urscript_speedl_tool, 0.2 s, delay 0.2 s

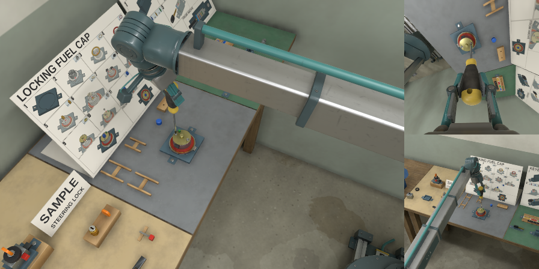R -70 617 562, 24 95 21, -67 1 74, 32. Base. Camera 828, 1 81 58, 100 -1 0

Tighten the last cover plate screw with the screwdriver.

speedl(in_tool([0.003, 0.007, 0.000, -0.74, -0.01, -2.12]), a=5)
rq_move(203)
set_base([0.000, 0.000, 0.00])
